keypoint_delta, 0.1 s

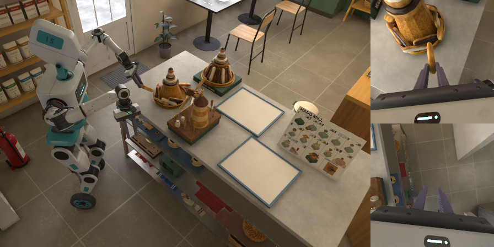R -225 1155 983, 13 97 -22, -87 0 -50, 32. L -264 1360 1648, 41 91 -6, -25 5 -97, 22. Base. Camera 1469, 4 73 68, 100 -5 0

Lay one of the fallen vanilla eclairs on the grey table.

R501500500 L475514496516498528494499522 B500500500
